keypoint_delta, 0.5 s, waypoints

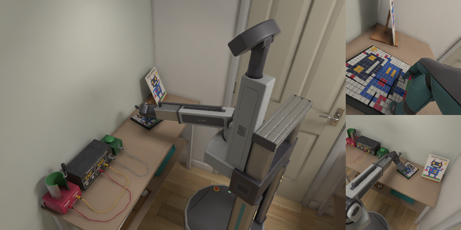R -154 1188 1447, -18 97 16, 66 0 75, 34, tips 16 8 122, 16 82 123, 7 33 72, -8 29 66, -17 30 58. Base. Camera 1227, 0 62 79, 100 -1 0

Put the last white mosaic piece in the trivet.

R499477500499501497505500503t499500500i500504500m499503513r499502509l500502512 B500500500
